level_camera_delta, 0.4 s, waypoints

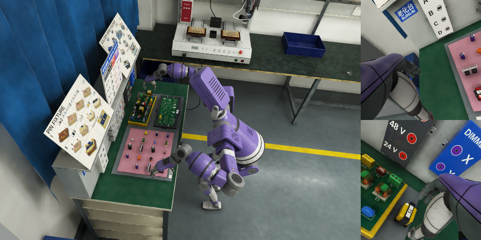R -173 1407 1641, 0 100 0, -99 0 14, 62, tips 15 8 125, 24 85 125, 6 85 125, -10 40 66. L -27 1283 779, 0 100 0, 98 0 19, 96, tips 15 12 123, 21 -106 124, 4 -106 125, -13 -107 122. Base. Camera 1480, 4 73 68, 100 -6 0

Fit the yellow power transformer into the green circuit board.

R497525484500500500486t500506500i500491500m500491500r500500500 L500500500 B500500500
